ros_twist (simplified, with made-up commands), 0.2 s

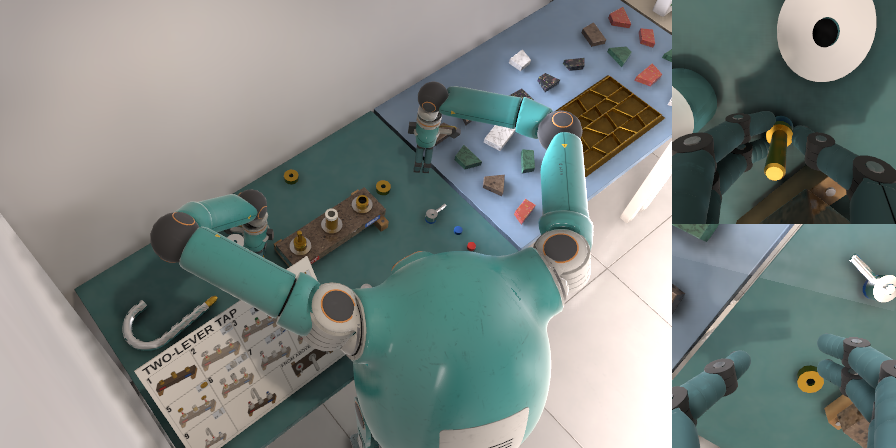R 542 -146 112, 1 0 -100, -94 35 -1, 53, tips 0 -35 145, 12 34 146, -12 35 147. L 410 324 22, 0 0 -100, 90 -44 0, 11, tips 0 14 145, 12 -15 146, -12 -14 146. Base. Camera -454 367 1545, 51 -14 -85, -26 -97 1

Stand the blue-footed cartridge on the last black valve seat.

right_twist: {linear: {x: 0.000, y: 0.000, z: 0.000}, angular: {x: 0.00, y: 0.00, z: 0.00}}
right_gripper: {position: 0.053}
right_thumb: {thumb_x: 0.000, thumb_y: 0.000, thumb_z: 0.000}
right_index: {index_x: 0.000, index_y: 0.000, index_z: 0.000}
right_middle: {middle_x: 0.000, middle_y: 0.000, middle_z: 0.000}
left_twist: {linear: {x: 0.015, y: -0.020, z: 0.100}, angular: {x: 0.00, y: 0.00, z: 0.00}}
left_gripper: {position: 0.000}
left_thumb: {thumb_x: 0.000, thumb_y: 0.000, thumb_z: 0.000}
left_index: {index_x: 0.000, index_y: 0.000, index_z: 0.000}
left_middle: {middle_x: 0.000, middle_y: 0.000, middle_z: 0.000}
cmd_vel: {linear: {x: 0.000, y: 0.000}, angular: {z: 0.00}}
